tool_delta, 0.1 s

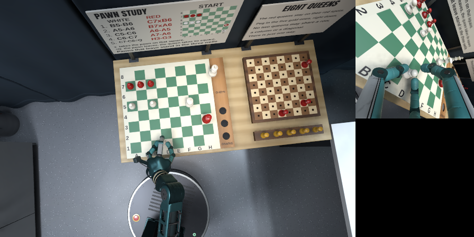R -63 980 21, 7 59 80, 89 -41 22, 32, tips 0 -24 152, 21 12 152, -21 12 153. Base. Camera 1015, 0 99 12, 100 0 0

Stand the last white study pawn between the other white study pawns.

R500500500500500500483t500510500i491495500m509495500
